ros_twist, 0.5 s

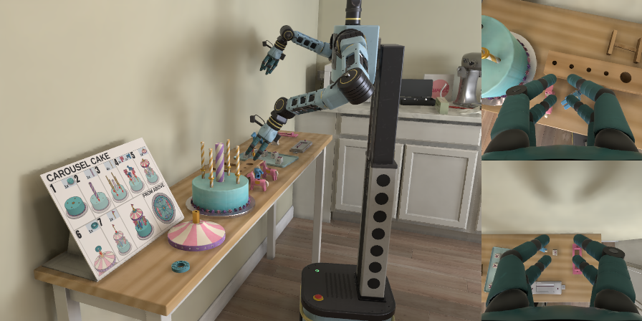R 446 -453 1244, 48 -13 -86, -26 -97 0, 34, tips 19 -25 131, 19 25 131, -19 25 131, -19 -25 131. L 428 313 998, 56 -2 -83, -4 -100 -1, 15, tips 19 15 131, 19 -15 131, -19 -16 131, -19 15 131. Base. Camera 235 1983 1483, 14 -95 -29, -99 -14 0

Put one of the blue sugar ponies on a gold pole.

right_twist: {linear: {x: 0.000, y: 0.000, z: 0.000}, angular: {x: 0.00, y: 0.00, z: 0.00}}
right_gripper: {position: 0.034}
right_thumb: {thumb_x: 0.000, thumb_y: 0.000, thumb_z: 0.000}
right_index: {index_x: 0.000, index_y: 0.000, index_z: 0.000}
right_middle: {middle_x: 0.000, middle_y: 0.000, middle_z: 0.000}
right_ring: {ring_x: 0.000, ring_y: 0.000, ring_z: 0.000}
left_twist: {linear: {x: -0.008, y: -0.012, z: -0.013}, angular: {x: 0.26, y: 0.43, z: -0.38}}
left_gripper: {position: 0.036}
left_thumb: {thumb_x: 0.000, thumb_y: 0.015, thumb_z: 0.000}
left_index: {index_x: 0.000, index_y: -0.015, index_z: -0.001}
left_middle: {middle_x: 0.000, middle_y: -0.015, middle_z: -0.001}
left_ring: {ring_x: 0.000, ring_y: 0.015, ring_z: -0.001}
cmd_vel: {linear: {x: 0.000, y: 0.000}, angular: {z: 0.000}}
